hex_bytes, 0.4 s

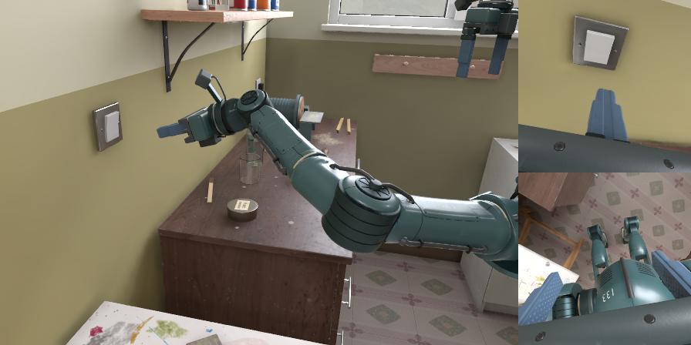R 472 109 867, 0 100 0, 84 0 54, 110. L -188 241 790, -90 31 29, 31 0 95, 0. Camera 560, 1 38 92, 100 -3 0

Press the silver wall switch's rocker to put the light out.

8008008008008008000009976629ED8569847C9FEF
